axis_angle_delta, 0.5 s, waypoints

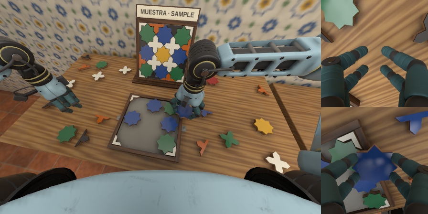R 346 -99 69, 1 -1 -100, -53 -85 0, 50, tips 19 -33 131, 19 33 131, -19 33 131, -19 -33 131. L 371 365 67, -4 -4 -100, 77 64 -6, 20, tips 19 18 131, 19 -18 131, -19 -19 131, -19 18 131. Base. Head 0 57. Camera 122 1 439, 54 0 -84, 0 -100 0

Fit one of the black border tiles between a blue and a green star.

right position: -8.2 12.1 -0.2; rotation: 0.02 0.04 1.00 15.8; gripper: 3.5; thumb: 0.0 0.8 -0.2; index: 0.0 -1.4 -0.3; middle: 0.0 -1.4 -0.3; ring: 0.0 1.3 -0.3
left position: 3.8 13.8 -0.4; rotation: 0.13 -0.07 0.99 16.9; gripper: 2.1; thumb: 0.0 0.0 0.0; index: 0.0 0.0 0.0; middle: 0.0 0.0 0.0; ring: 0.0 0.0 0.0
base: 0.0 0.0 0.0
head: -0.2 0.0
